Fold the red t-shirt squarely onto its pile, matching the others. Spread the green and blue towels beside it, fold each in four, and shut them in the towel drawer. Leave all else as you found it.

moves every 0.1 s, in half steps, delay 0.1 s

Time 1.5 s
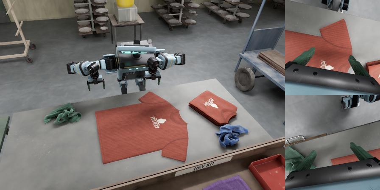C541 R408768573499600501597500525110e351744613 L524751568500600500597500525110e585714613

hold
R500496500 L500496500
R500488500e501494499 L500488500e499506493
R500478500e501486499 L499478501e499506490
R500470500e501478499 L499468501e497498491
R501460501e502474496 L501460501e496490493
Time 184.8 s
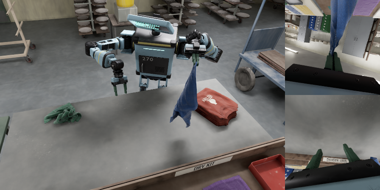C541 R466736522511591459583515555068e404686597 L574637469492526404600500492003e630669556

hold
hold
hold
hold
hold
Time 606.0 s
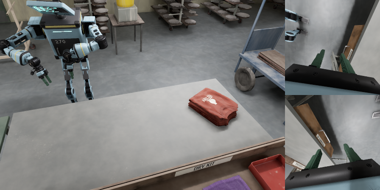C541 R299769593546587479489529595071e205706636 L346766610504599487529486405050e415696646

R504454513519500479500e480486514
R504460507516500482500
R503470503510500488500
R503484503506500492500
hold
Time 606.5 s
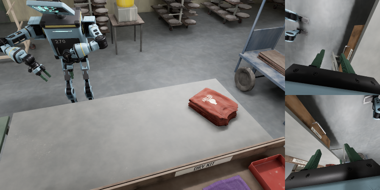C541 R300759595558581490492518598075e202704638 L347766610504599487529486405050e415696646

R500498500501500499503
R500500500
hold
hold
hold
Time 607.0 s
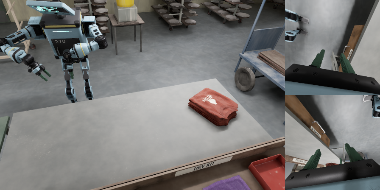C541 R300759595558581490492517598078e202705638 L347766610504599487529486405050e415696646

hold
hold
hold
hold
hold
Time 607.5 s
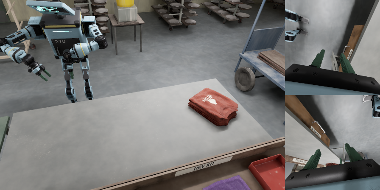C541 R300759595558581490492517598078e202705638 L347766610504599487529486405050e415696646

done
